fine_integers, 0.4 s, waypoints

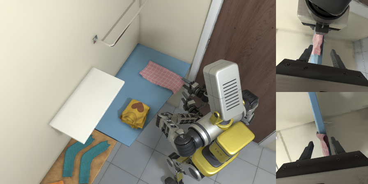R 486 -210 2, 97 15 -17, -17 -2 -99, 58. L 390 -129 6, 95 -23 -21, -20 5 -98, 60. Base. Camera -137 634 1554, 42 -29 -86, -57 -82 0
48630,-20985,220,-14106,12100,-10152,5838,39040,-12897,612,-12201,15512,-12510,5977,0,0,0

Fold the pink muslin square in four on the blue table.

48646,-20983,178,-14075,12171,-10208,4038,39019,-12899,490,-12252,15475,-12477,5977,0,1,4
